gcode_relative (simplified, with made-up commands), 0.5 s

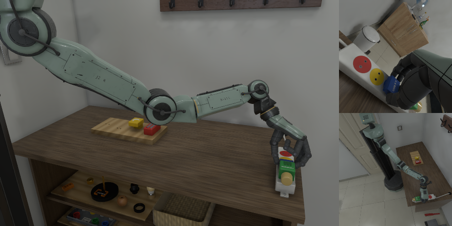R 822 -143 858, -15 -21 -97, 76 -65 2, 41, tips 19 25 149, 31 84 151, 8 85 150, -14 51 67. Base. Camera 223 -778 1347, 26 90 -36, 96 -29 -3

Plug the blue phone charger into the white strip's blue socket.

G91 G1 X0.9 Y0.2 Z6.5 A0.0 B0.0 C0.0 S55.1
M100 (thumb) 0.6 -8.4 -0.3
M100 (index) -0.8 10.9 -0.7
M100 (middle) 0.0 10.4 0.3
M100 (ring) 0.0 -2.0 6.1
